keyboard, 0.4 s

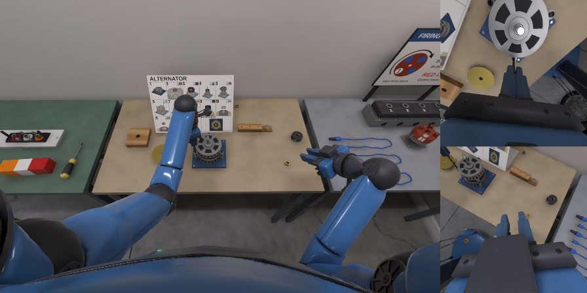R 296 582 336, -33 70 63, 79 -16 60, 20. L -116 720 479, 0 100 0, 47 0 -88, 4. Base. Camera 888, 0 84 54, 100 0 0

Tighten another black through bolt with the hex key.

L> a1 e11 x4
